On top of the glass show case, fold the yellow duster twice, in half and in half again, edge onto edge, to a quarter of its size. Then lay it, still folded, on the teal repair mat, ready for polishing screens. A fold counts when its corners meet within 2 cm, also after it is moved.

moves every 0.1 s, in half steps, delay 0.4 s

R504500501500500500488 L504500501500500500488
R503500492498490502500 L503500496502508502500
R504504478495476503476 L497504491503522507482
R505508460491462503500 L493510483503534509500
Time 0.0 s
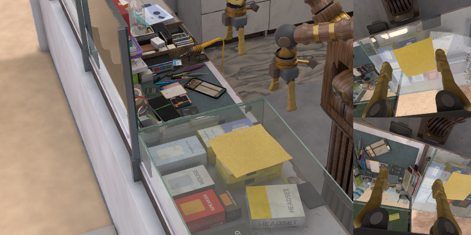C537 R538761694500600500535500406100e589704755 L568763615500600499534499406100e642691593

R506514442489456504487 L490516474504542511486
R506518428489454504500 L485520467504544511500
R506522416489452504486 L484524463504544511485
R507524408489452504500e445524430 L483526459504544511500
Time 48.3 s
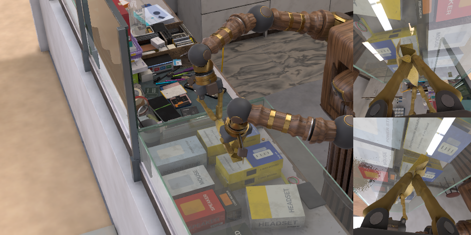C537 R518789630522594473591490540002e563735700 L529794597494594535409509460001e609754568

L508498501
hold
hold
hold
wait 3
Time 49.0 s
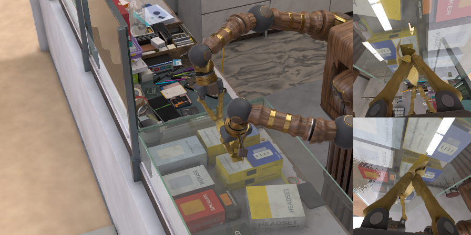C537 R519790630522594473591490540002e563735700 L529794596494594535409509460001e609754568

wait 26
Re507526461
hold
Re514516452
Re517516448
Re518516442
R509498506500500502500e515518446
R509498506e513524447
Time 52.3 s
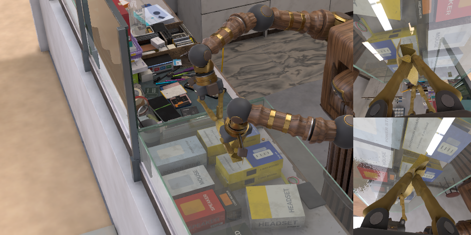C537 R519790630522594473591490540002e564734700 L528794596494594535409509460001e609754568

R509498506e512528451 L508498503500500502500
R508486501496500513500e513500470 L510482502494500511500
R508472499489500527500e521466497 L514460502488500524500
R510456500483502538500e527442519 L520438503484500536500
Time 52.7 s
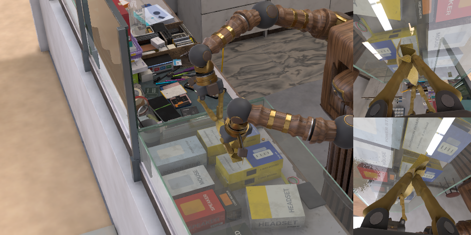C537 R519790630522594473591490540002e567729696 L529794596494594535409509460001e609754568

R510448502481502541500e530440527 L524428504480500543500
R508448499479500543500e530446527 L524432504480500545500
R507454497479500543500e528456525 L524438502480500545500e537492462
R505464495478500545500 L518452499482500544500
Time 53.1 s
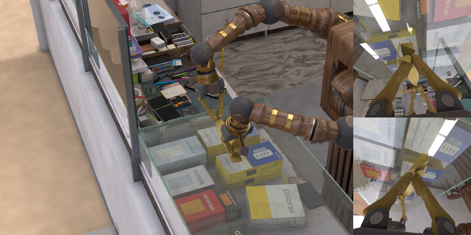C537 R519788629517594471591496541002e571722694 L529792596490594532408504460001e611753565

R503472492480500545500 L511466496482500544500
R499482492480500545500 L503480492480500543500
R498488489480500543500 L497490491480500543500
R494494489480500543500 L493492491480500543500
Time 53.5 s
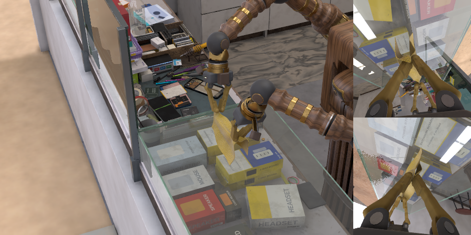C537 R519781629495592461589522539002e580708701 L532781596467592522411477461001e620749555

R492494488479500543500 L492494488480500543500e515526484
R490494488480500545500 L490494488480500543500e513530486
R488494490480500545500 L488496490480500543500e508534489
R487494492480500545500 L487496494480500543500e501536494
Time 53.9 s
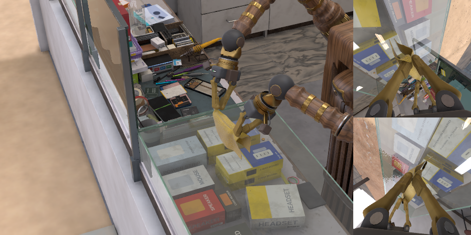C537 R519777627473583451581547536002e587700705 L532777595445583513420452465001e627748549

R485494493478500545500 L487496496480502545500
R485496493478500545500 L485496493480502545500
R485496491478500545500 L485496493480500545500
R487494492480500545500 L487496494480500543500
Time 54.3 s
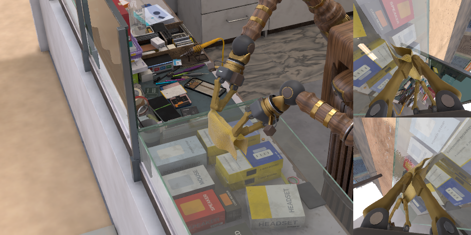C537 R517777625454569443567569529002e590698705 L530776593427568505434431471001e632751545

R487494492480500543500 L487496496480500543500
R490496496484500534500 L490496496484500534500
R496496497
hold
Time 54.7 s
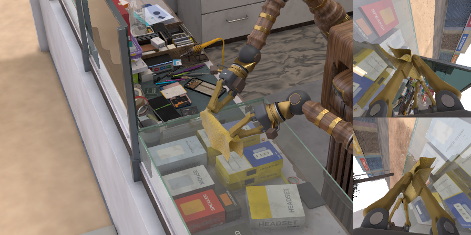C537 R514776624440549437547586521002e590699701 L527776592412548499453414479001e634756543

hold
L504498503
hold
hold
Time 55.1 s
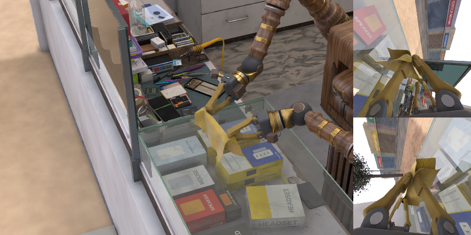C537 R511776623432530433529595513002e589702697 L525776591405530496471405487001e635762542

hold
L504498503
R502496500
L504498503
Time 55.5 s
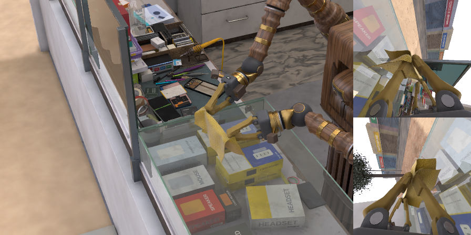C537 R511776623431529433528595513002e588702696 L525776591404529495472405487001e635763542

hold
hold
hold
hold
hold
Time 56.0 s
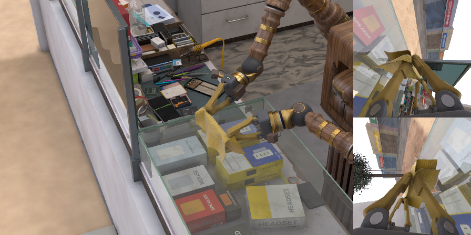C537 R511776623431529433528595513002e588702696 L525776591404529495472405487001e635763542

hold
hold
hold
hold
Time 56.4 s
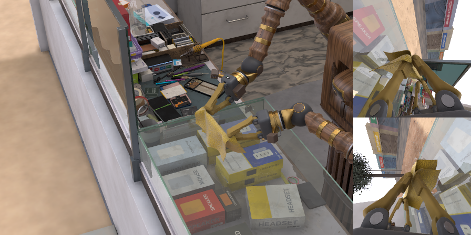C537 R511776623431529433528595513002e588702696 L525776591404529495472405487001e635763542

hold
hold
hold
hold
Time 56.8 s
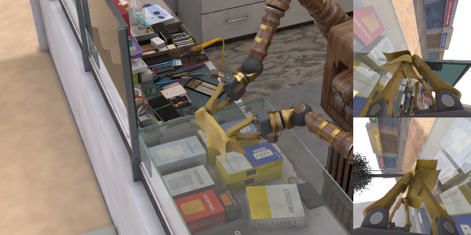C537 R511776623431529433528595513002e588702696 L525776591404529495472405487001e635763542

hold
hold
hold
hold
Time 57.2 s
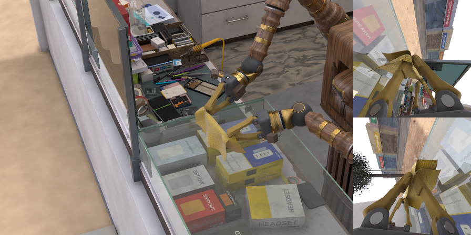C537 R511776623431529433528595513002e588702696 L525776591404529495472405487001e635763542

hold
hold
hold
hold
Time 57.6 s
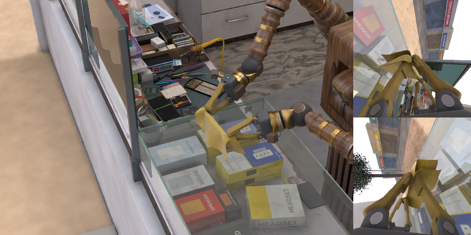C537 R511776623431529433528595513002e588702696 L525776591404529495472405487001e635763542

hold
hold
hold
hold
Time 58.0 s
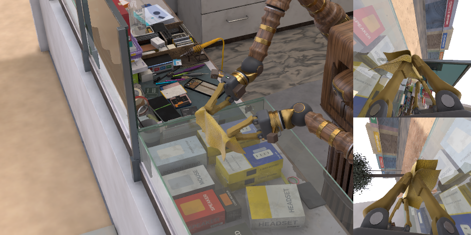C537 R511776623431529433528595513002e588702696 L525776591404529495472405487001e635763542

hold
hold
hold
hold
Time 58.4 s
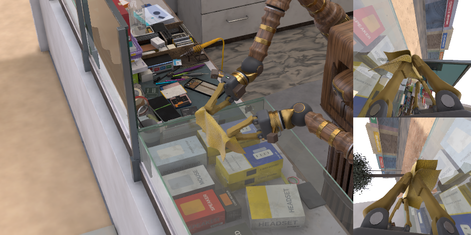C537 R511776623431529433528595513002e588702696 L525776591404529495472405487001e635763542

hold
hold
R515500507506504487500 L511500506504504487500
R526502513511508473500e493510495 L517502509511508471500e493478505
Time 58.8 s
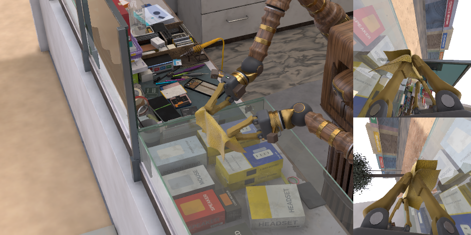C537 R511776623431529433528595513002e588702696 L525776591404529495472405487001e635763542

R538502517517510460500e515488505 L523502510517512460500
R542502517518512456500e516488503 L526504513518512456500
R542502517518512454500e516490499 L526504515518512454500
R542504517516512452500 L526504515518512454500
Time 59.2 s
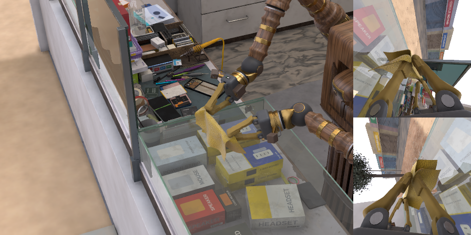C537 R511776623432530434529595513002e589702697 L525776591405530496471405487001e635762542

R542504517516512452500 L526504515518514454500
R542504517516512452500 L528504515516514452500
R542504517516512454500 L528504515514514452500
R542504517514514454500 L528504515514514452500
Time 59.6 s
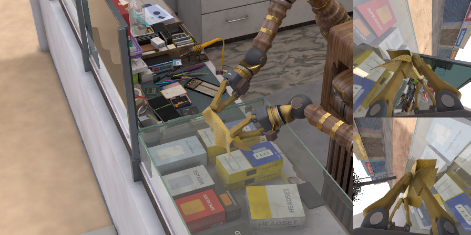C537 R517777625437551441550584518002e595697698 L528777593414551505449416482001e636756542

R542506517512514451500 L528506517514514452500e450498534
R540506517512512453500 L526504517512514455500
R529502511508508467500 L520502514510510467500
R517500507505504481500
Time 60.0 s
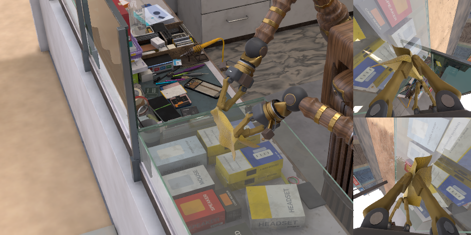C537 R523778628449570450572567520002e600694698 L532778594430570515428433480001e634750544

hold
R506498501
hold
hold
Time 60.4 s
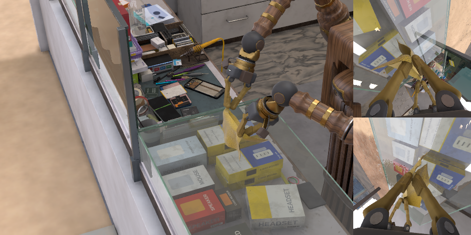C537 R528779630465584458587546518002e601693698 L535779596451584525413454482001e630748547

hold
L504500501
hold
L504500499
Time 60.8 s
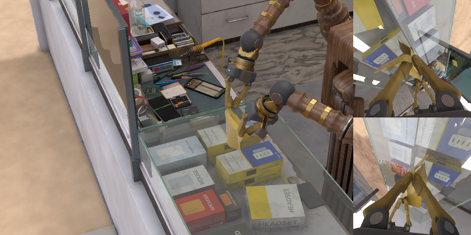C537 R529779630468585459589542518002e601693698 L536779597454585526411457482001e629748548

hold
hold
R504498503
hold
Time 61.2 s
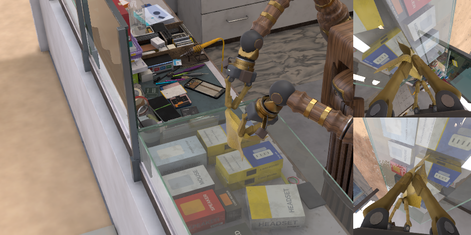C537 R529779630468585459589542518002e601693698 L536779597454585526411457482001e629748548

hold
hold
hold
hold
